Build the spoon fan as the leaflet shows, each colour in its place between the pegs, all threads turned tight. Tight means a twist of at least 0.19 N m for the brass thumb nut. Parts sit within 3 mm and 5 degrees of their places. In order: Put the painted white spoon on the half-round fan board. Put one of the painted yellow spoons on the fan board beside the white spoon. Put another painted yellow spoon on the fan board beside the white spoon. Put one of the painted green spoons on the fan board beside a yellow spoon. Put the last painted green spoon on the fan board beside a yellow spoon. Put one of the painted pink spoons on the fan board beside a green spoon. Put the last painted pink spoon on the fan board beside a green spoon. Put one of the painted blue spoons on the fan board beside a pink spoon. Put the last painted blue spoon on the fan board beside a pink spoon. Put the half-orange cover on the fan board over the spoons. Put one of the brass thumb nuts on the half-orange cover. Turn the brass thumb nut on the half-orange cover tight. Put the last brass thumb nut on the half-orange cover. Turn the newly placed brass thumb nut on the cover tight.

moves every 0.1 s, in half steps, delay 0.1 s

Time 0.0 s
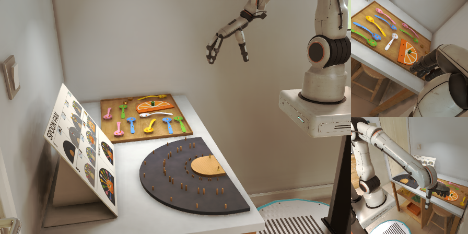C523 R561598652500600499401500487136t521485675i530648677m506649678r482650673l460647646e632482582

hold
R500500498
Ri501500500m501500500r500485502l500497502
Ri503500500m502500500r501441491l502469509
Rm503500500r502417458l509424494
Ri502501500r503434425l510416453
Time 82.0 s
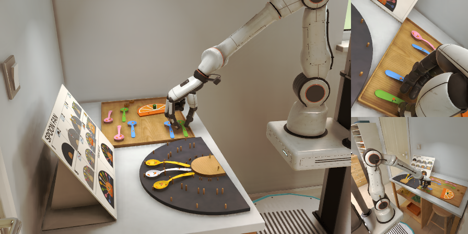C523 R506644575500600500401500487015t522548677i534584678m509584678r486558593l470556585e623521580

R490500499
R490500499
R490500499
R490502499
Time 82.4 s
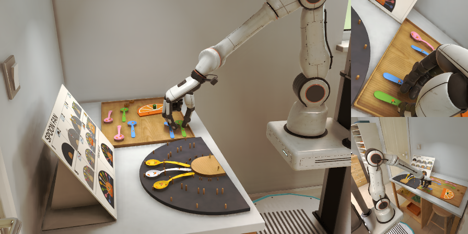C523 R503644575500600500401500487015t522548677i534584678m509584678r486558593l470556585e620522580

R490502499t500499500i500502500m500502500
R504498501t500498500m500503500
R508498501t500498500
hold
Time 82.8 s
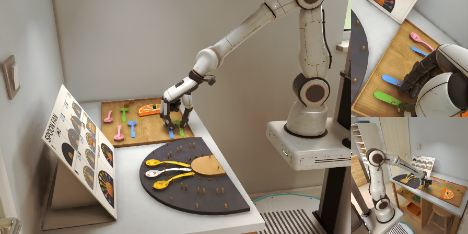C523 R503644575500600500401500487018t521547677i534586678m509587678r486558593l470556585e620522580

hold
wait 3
R500498500
R498496500
R494498501
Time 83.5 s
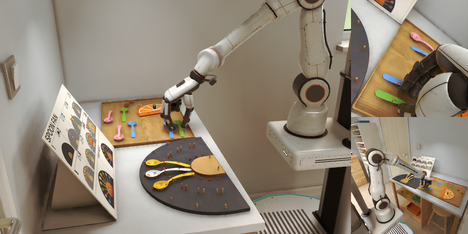C523 R503644575500600500401500487020t521546677i534586678m509587678r486558593l470556585e620522580

R492500499
R496502501
R502504502
R504508501
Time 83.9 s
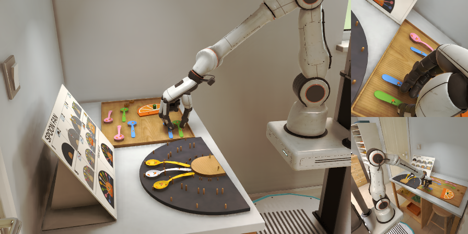C523 R501644575500600500401500487020t521546677i534586678m509587678r486558593l470556585e619522580

R500498500
R502498500
hold
hold
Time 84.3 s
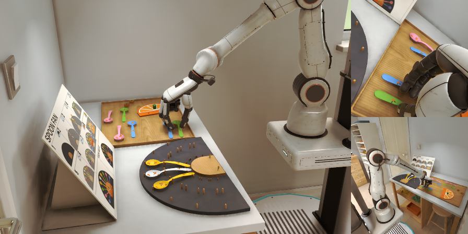C523 R502644575500600500401500487019t521546677i534586678m509587678r486558593l470556585e619522580

hold
hold
R502492500i500499500m500498500
R502486500t500503499m500499499
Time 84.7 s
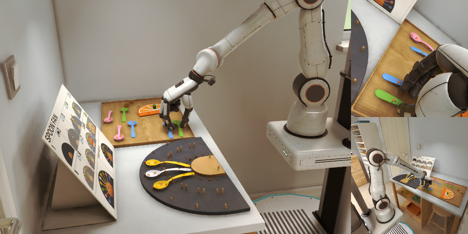C523 R502645575500600500401500487019t521546677i534586678m509587678r486558593l470556585e619522580

R502482502500502500500t500507499i500498500m500497499r500500497l501500497
R500484502t501508498i500498499r500500496l501501496
R500490500t500498500i500501500m500501500r500500501l500500501
Rt500499500i500499500m501500500r500500502l500500502
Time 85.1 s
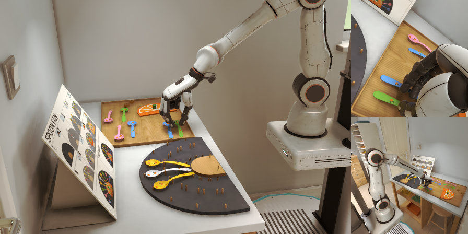C523 R502642575500600500401500488011t522552675i533584677m509584677r486558591l470556582e621522580

Rt499496502i500500501m500500501r500500503l500499503
Rt500500501i500501500r500500501l501500500
Rt500505499i500498499m500497499r500500497l501500498
R506502501t500499500i500500501m501500500r500500501l501500500
